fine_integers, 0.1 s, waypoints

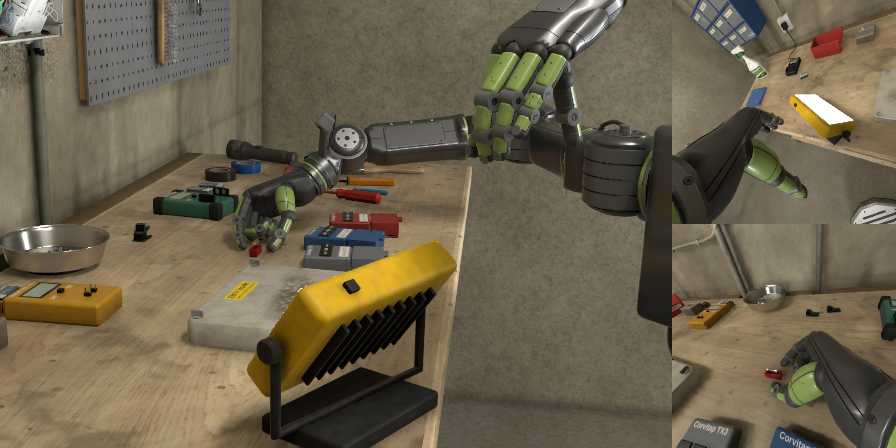R 333 -641 13, 53 50 -69, 69 -72 1, 16, tips 16 25 124, 15 69 125, 6 44 74, -10 40 66, -21 39 59. L 424 -33 264, 0 0 -100, -100 0 0, 96, tips 15 12 123, 21 -106 124, 4 -106 125, -13 -107 122, -28 -104 102. Camera 1053 546 397, -57 -78 -25, -81 58 2
33344,-64058,1321,-24513,-9926,-10588,1632,1568,2510,12397,1509,6913,12535,613,4370,7427,-966,3992,6613,-2085,3883,5948,42432,-3333,26402,-22225,22198,17,9600,1506,1197,12309,2109,-10566,12424,399,-10620,12530,-1253,-10688,12155,-2814,-10438,10222

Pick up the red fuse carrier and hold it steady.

33306,-64021,1332,-24596,-9971,-10488,1732,1538,2493,12400,1488,6874,12486,604,4369,7490,-971,3997,6679,-2147,3882,5790,42489,-3346,26353,-22232,22200,6,9600,1506,1197,12309,2109,-10566,12423,399,-10620,12530,-1253,-10688,12155,-2814,-10438,10221
